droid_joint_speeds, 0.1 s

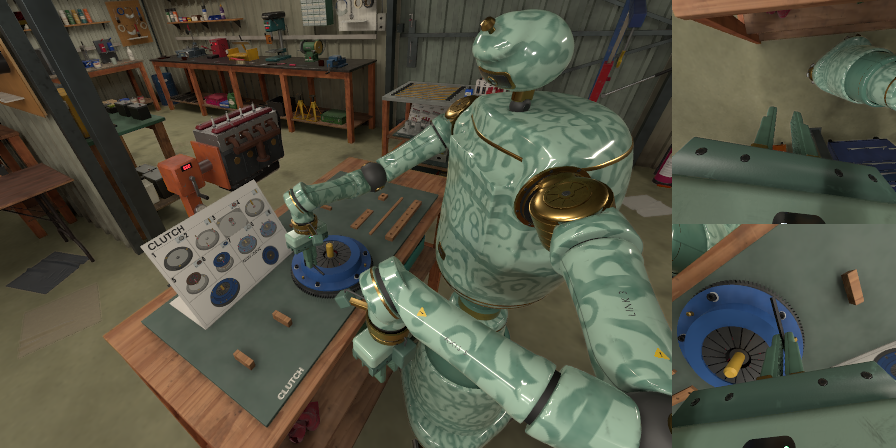R joints 60 3 -52 70 94 -130 -34, 513 -23 126, -1 6 -100, 77 64 3, 5. L joints 64 78 -62 127 121 -113 32, 347 349 208, 0 0 -100, -79 -62 0, 21. Torso joints 419. Base. Camera 399 642 750, 4 -80 -59, -100 0 -7

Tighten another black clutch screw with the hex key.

[0.07, 0.08, 0.03, -0.11, 0.02, -0.09, -0.78, 1.00, 0.00, 0.00, 0.00, 0.00, 0.00, 0.00, 0.00, 0.81, 0.000, 0.000, 0.000, 0.00]
